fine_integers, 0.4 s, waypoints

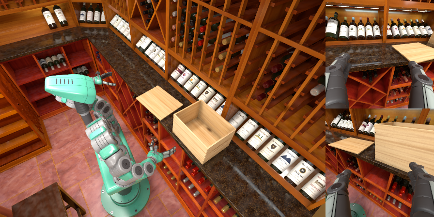R 317 -287 1168, 74 57 -35, 63 -77 9, 126, tips 0 -75 146, 12 74 147, -12 74 147. L 216 493 1170, 98 -5 -21, -6 -100 -3, 126, tips 0 75 145, 12 -74 147, -12 -74 147. Camera 35 -849 2206, 30 60 -74, 90 -44 0
31716,-28709,116807,-21925,-8616,-15689,12610,0,-7487,14560,1152,7360,14675,-1151,7360,14675,21625,49303,116950,24351,-994,19616,12610,0,7515,14544,1152,-7407,14654,-1151,-7407,14654

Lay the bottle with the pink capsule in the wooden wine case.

31716,-28709,116807,-21925,-8616,-15689,12610,0,-7487,14560,1152,7360,14675,-1151,7360,14675,23267,49298,117540,24590,-1055,19180,11136,0,6285,14549,1151,-6174,14660,-1152,-6174,14660
